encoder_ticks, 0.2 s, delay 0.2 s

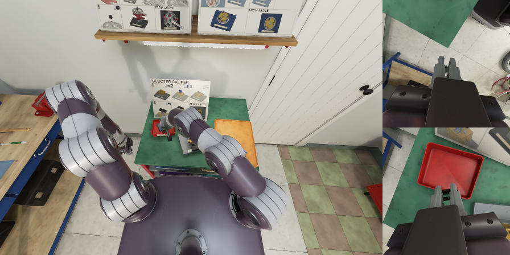R joints -42 74 8 62 -47 6 55, 527 211 116, 43 28 -86, 54 -84 0, 17. L joints 35 35 34 103 -2 8 -105, 327 377 149, 0 0 -100, -95 -32 0, 10. Torso joints 919. Base. Camera 13 7 921, 54 2 -84, 4 -100 0
1567,2895,2141,2758,1513,2120,2672,17,2445,2448,2432,3222,2029,2138,855,10,919,0,0,2048

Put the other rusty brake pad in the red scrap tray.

1547,2897,2364,2458,1177,2156,3046,0,2444,2450,2422,3230,2029,2137,856,8,917,0,0,2048
